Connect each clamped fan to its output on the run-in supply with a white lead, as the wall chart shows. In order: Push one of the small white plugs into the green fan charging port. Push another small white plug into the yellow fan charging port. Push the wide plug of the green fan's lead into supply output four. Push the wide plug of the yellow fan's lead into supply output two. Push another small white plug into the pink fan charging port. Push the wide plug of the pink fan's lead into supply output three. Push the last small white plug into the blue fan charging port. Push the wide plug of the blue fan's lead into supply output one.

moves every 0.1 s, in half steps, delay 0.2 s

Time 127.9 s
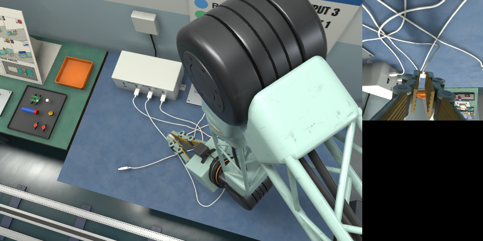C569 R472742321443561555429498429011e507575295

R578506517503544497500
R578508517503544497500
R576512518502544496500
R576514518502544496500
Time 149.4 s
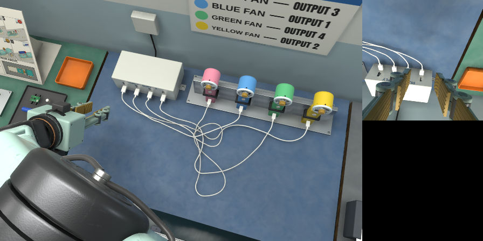C569 R409721340517582555404500529050e464567249

hold
hold
hold
hold
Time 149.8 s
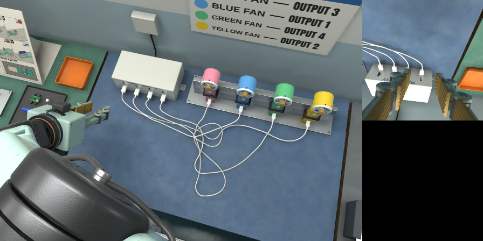C569 R409721340517582555404500529050e464567249

hold
hold
hold
hold
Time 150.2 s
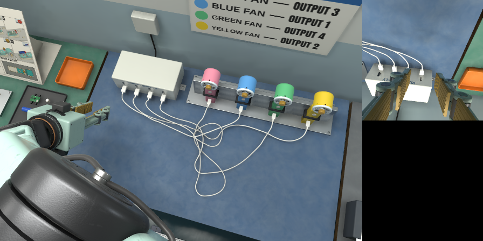C569 R409721340517582555404500529050e464567249

done
